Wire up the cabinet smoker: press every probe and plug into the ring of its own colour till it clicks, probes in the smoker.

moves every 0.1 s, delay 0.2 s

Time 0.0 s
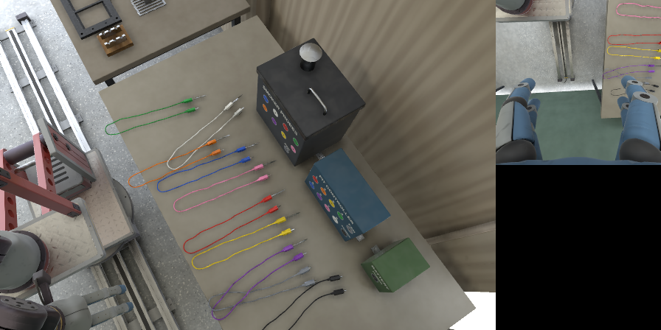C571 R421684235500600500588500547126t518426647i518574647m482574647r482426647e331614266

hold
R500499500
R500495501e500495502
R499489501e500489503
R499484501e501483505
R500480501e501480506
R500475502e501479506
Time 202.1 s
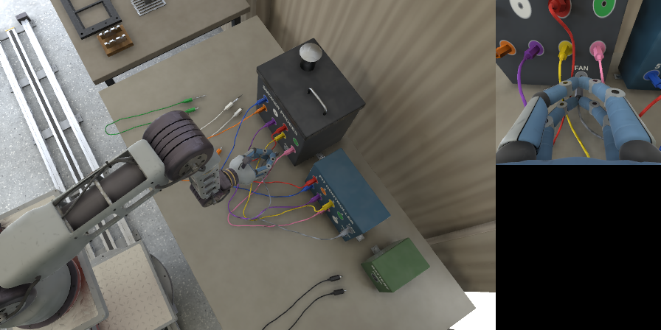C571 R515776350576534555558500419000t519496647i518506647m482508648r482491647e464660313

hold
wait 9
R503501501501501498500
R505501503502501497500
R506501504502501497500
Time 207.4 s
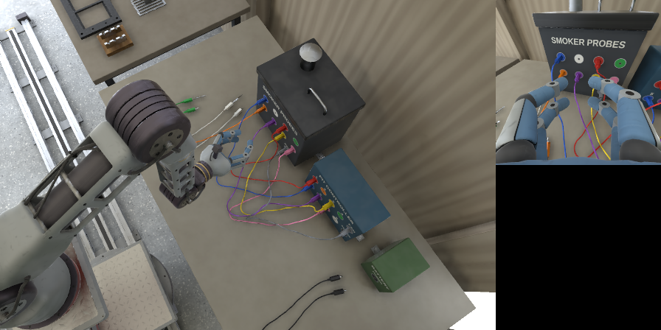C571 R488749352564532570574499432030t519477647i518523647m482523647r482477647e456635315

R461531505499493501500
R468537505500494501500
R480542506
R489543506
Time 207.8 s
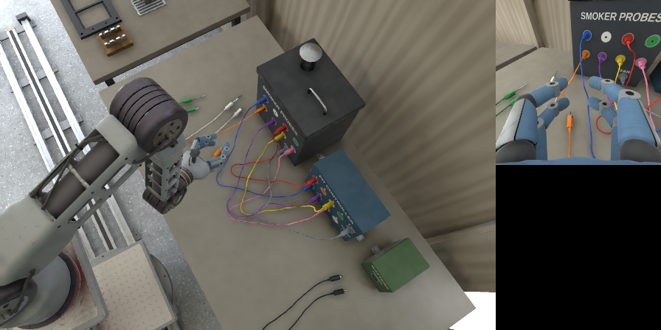C571 R471762355557534575580500440030t519477647i518523647m482523647r482477647e452649324

R497536505
R501527503
R502515501
hold
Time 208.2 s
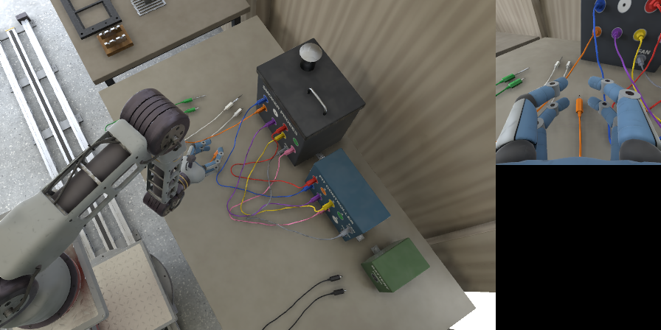C571 R469778357556533576580500440030t519477647i518523647m482523647r482477647e451665328

hold
R500500500
Rt500502500i500498500m500498500r500502500
R499504499t500505500i500495500m500494500r500505500
R498508497499500501500t500505500i500495500
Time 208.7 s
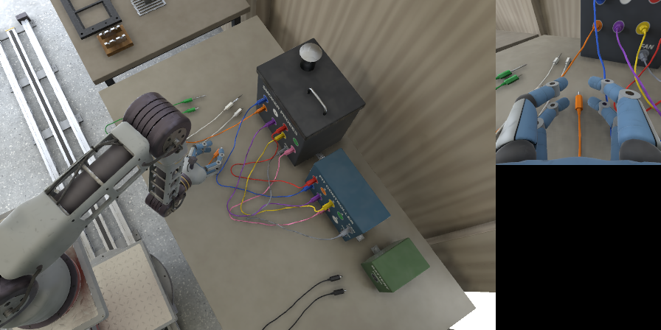C571 R469779357556534576580500440029t519478647i518523647m482523647r482477647e451667328

R498510497t500505500i500495500m500495500r500505500
R499510499500500500500t500503499i500496499m500496499r500504499
R500509500t500506498i500491497m500491497r500509497
R500507500t500501500i500499500m500499500r500501500
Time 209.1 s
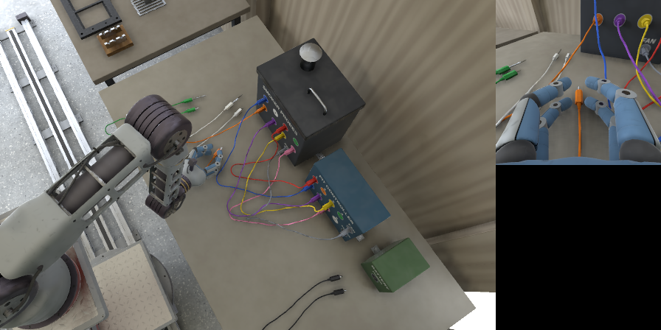C571 R468783356556535575580500440018t519484646i518517647m482517647r482483646e451670328

R500504500t500503500i500496499m500496499r500504499
Rt500498501i500503501m500504501r500497501
Ri500502501m500503501r500498501
Rt500500501i500501501m500500501r500499501
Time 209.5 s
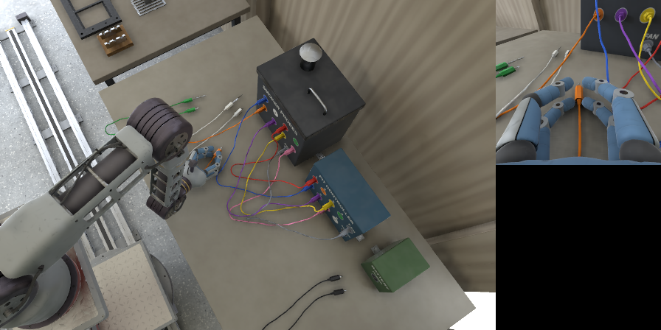C571 R468785356556534575580500440011t519486646i518513645m482513646r482487645e451672328

Rt500504501i500497501m500496501r500503501
Rt500505500i500496500
Rt500506500i500495500m500494500r500504500
Rt500506500i500495500m500494500r500505500
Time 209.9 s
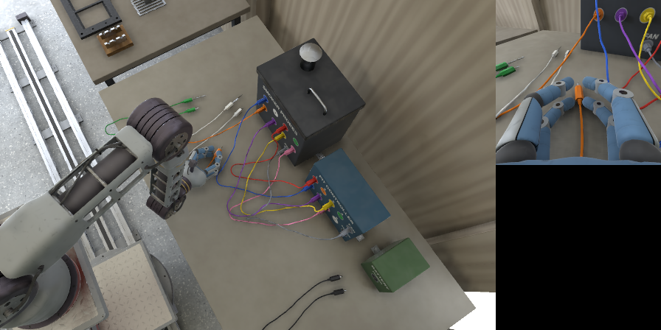C571 R468785356556534575580500440008t519488647i518513647m482513647r482487647e451672328

Rt500505500i500495500m500493499r500505500
Rt500504500i500495500m500494499r500505500
Rt500502499i500498499m500496498r500502499
Rt500506498i500493497m500490496r500508497
